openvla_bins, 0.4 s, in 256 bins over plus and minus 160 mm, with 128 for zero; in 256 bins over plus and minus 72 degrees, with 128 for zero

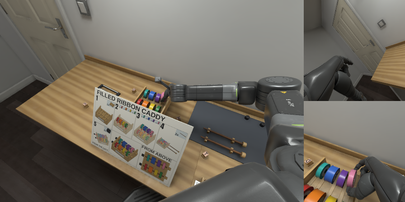R 71 -26 781, -37 44 82, 45 -69 58, 33, tips 15 14 124, 15 80 125, 7 45 62, -10 43 56, -22 42 51. L -623 83 367, -20 12 97, 28 96 -6, 72, tips 15 12 123, 15 -105 124, 6 -44 74, -10 -40 66, -22 -39 60. Base. Head -20 50. Camera 670, 0 -64 -77

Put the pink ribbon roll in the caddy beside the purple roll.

125 132 135 128 128 128 48 128 128 128 128 128 128 128 128 128 128 128 128 128 128 128 128 128 128 128 128 128 190 128 128 128 128 128 128 128 128 128 128 128 128 128 128 128 128 128 128 128 128
